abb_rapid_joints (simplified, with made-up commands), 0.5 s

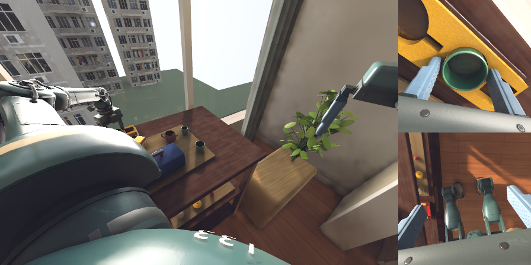R joints 123 19 -94 89 -59 97 -109, 415 -39 332, 0 0 -100, 0 -100 0, 110. L joints 50 100 -82 55 -66 69 -124, 198 765 47, 0 0 -100, 96 27 1, 64. Torso joints 355. Base. Head 43 39. Camera 92 58 494, 57 53 -63, 68 -73 0
T_ROB_R: MoveAbsJ [123.1,19.4,-94.0,89.3,-58.8,97.4,-109.1], v10, fine, tool0;
T_ROB_R: g_MoveTo 110.0;
T_ROB_L: MoveAbsJ [50.2,99.9,-81.6,54.7,-65.5,69.0,-123.6], v10, fine, tool0;
T_ROB_L: g_MoveTo 63.9;
Set_torso [354.6];
Set_base [0.0,0.0,0.0];
Set_head [43.0,39.0];

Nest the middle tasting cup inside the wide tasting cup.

T_ROB_L: MoveAbsJ [50.3,103.0,-76.7,59.7,-69.1,72.4,-119.9], v60, fine, tool0;
T_ROB_L: g_MoveTo 70.1;
Set_base [0.0,-0.2,0.0];
